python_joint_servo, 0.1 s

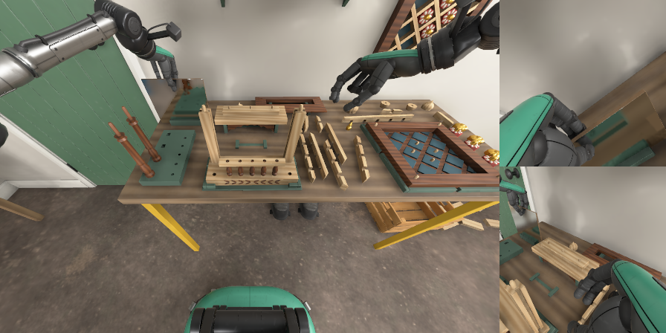R joints 79 68 -50 98 -71 66 -164, 552 -221 210, -19 53 -82, 94 35 0, 28, tips 14 25 124, 24 68 125, 6 68 125, -10 40 66, -22 39 59. L joints 105 36 -85 58 73 -60 25, 751 257 150, 3 0 -100, -100 1 -3, 0, tips 15 -38 124, 19 -52 124, 5 -52 125, -12 -52 122, -28 -52 110. Torso joints 167. Base. Head 0 38. Camera 182 0 422, 63 0 -78, 0 -100 0
right.servo_j([1.380, 1.180, -0.869, 1.709, -1.248, 1.158, -2.857])
right.gripper.move(0.028)
right.move_thumb(0.014, 0.025, 0.124)
right.move_index(0.024, 0.068, 0.125)
right.move_middle(0.006, 0.068, 0.125)
right.move_ring(-0.010, 0.040, 0.066)
right.move_little(-0.022, 0.039, 0.059)
left.servo_j([1.839, 0.627, -1.491, 1.013, 1.279, -1.052, 0.436])
left.gripper.move(0.000)
left.move_thumb(0.015, -0.038, 0.124)
left.move_index(0.019, -0.052, 0.124)
left.move_middle(0.005, -0.052, 0.125)
left.move_ring(-0.012, -0.052, 0.122)
left.move_little(-0.028, -0.052, 0.110)
torso.move(0.167)
base.move(0.000, 0.000, 0.000)
head.move(0.000, 0.668)

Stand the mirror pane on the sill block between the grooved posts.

right.servo_j([1.379, 1.184, -0.868, 1.712, -1.245, 1.157, -2.858])
right.gripper.move(0.029)
right.move_thumb(0.015, 0.024, 0.124)
right.move_index(0.024, 0.069, 0.125)
left.servo_j([1.866, 0.621, -1.476, 1.006, 1.282, -1.088, 0.432])
left.move_thumb(0.020, -0.075, 0.104)
left.move_index(0.019, -0.035, 0.116)
left.move_middle(0.005, -0.041, 0.119)
left.move_ring(-0.012, -0.046, 0.119)
left.move_little(-0.027, -0.049, 0.109)
head.move(0.003, 0.667)
